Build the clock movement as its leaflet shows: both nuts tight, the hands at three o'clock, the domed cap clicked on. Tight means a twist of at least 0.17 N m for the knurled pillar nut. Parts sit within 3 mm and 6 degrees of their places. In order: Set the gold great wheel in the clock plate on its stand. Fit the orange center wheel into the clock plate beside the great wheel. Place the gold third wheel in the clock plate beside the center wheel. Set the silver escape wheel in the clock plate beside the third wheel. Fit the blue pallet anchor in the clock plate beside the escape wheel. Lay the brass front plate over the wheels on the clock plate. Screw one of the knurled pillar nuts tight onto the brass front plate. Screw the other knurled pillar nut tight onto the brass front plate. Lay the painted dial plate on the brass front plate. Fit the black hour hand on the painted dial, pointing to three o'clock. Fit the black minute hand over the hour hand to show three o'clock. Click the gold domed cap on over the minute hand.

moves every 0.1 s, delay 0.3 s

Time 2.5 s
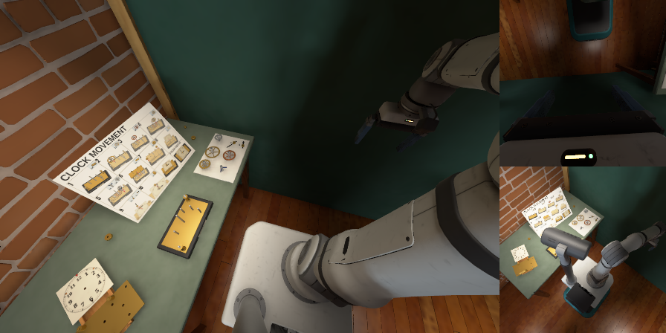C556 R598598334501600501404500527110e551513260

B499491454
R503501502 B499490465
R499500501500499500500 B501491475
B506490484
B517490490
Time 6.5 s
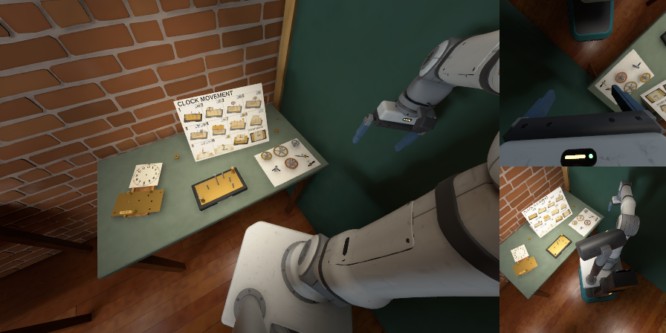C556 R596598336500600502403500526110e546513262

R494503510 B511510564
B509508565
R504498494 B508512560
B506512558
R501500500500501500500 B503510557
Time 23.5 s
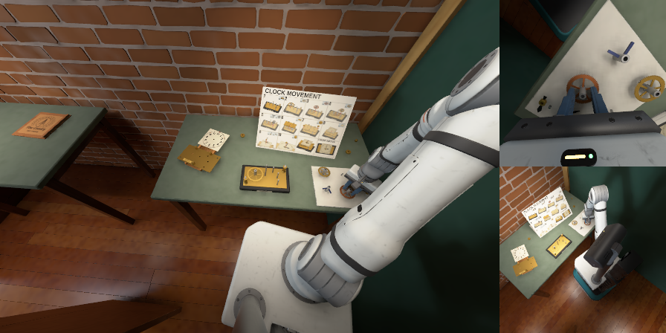C556 R610670330500600500433500574029e582530297

hold
R500499500
R500494500
R500488500
R497481500
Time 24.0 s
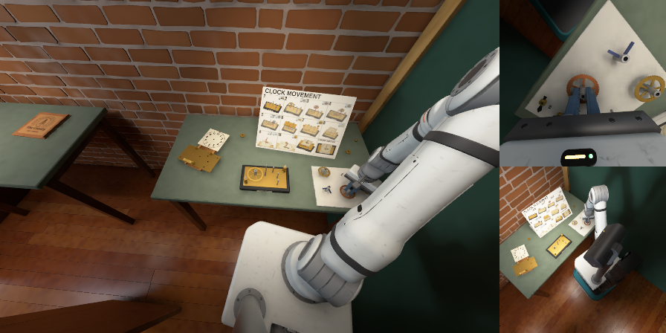C556 R610670330500600500433500574011e582530297

R492476502
R477473505
R463473508
R452475511
R448478512
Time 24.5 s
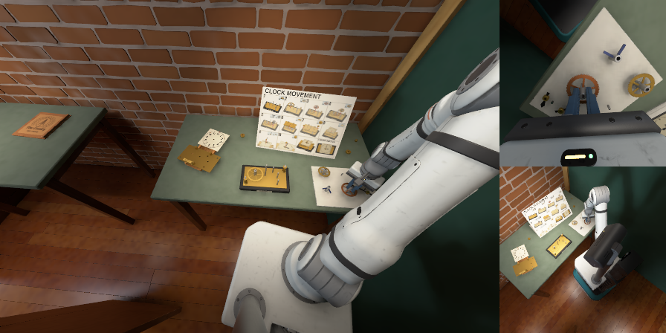C556 R609663331500600500433500574011e577526293

R446481512500501500500
R445483512
R445484512
R444485512
R444485512
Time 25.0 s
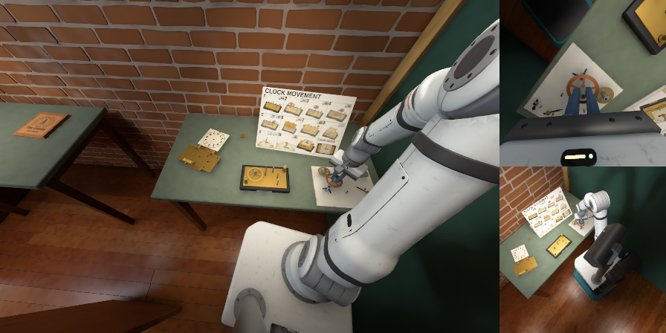C556 R586651336501600500433500574011e561519285

R444485513
R444486513
R444487513
R443488513
R444489513
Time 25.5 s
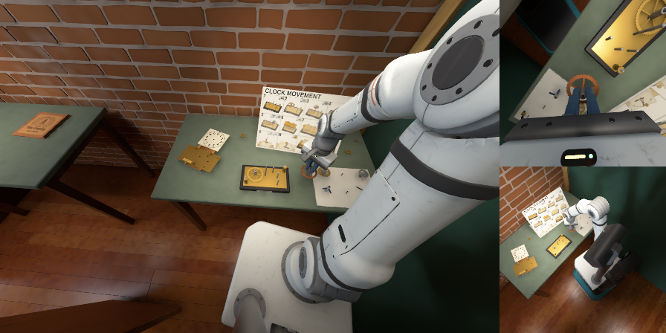C556 R555643342501600500433501575011e548516279

R446491513
R450494512
R461500510
R473506507
R486510504
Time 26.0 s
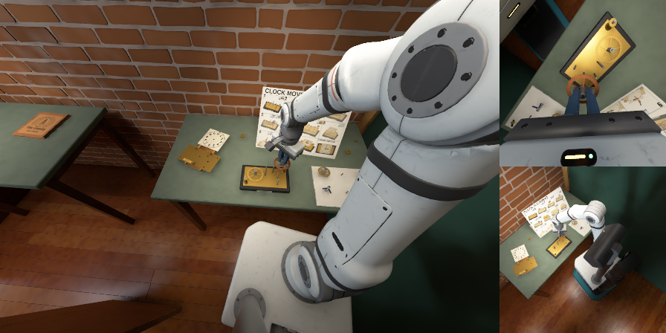C556 R530638348500600500433500574011e541516280

R495511501
R499507500500500500500
hold
R500501500
hold
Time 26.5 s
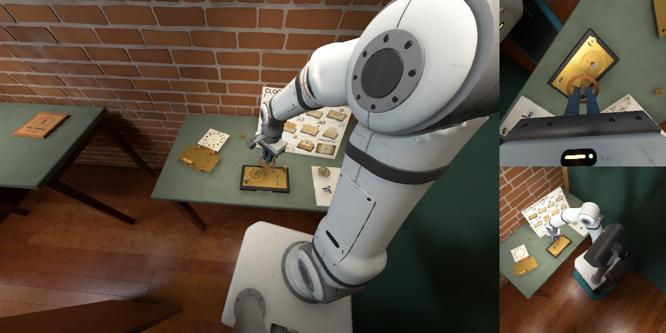C556 R518641351500600500433500574011e537518286

hold
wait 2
R500501500
R500503500500500501500
R500504499
R500504500
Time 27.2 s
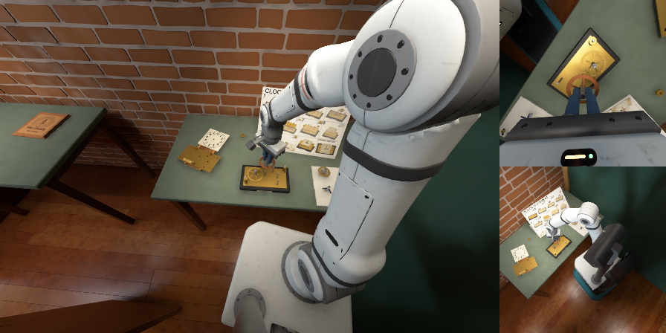C556 R518641351500600500433500574011e537518286

R500504500
R500504500
R500503499
R500503500
R500502500
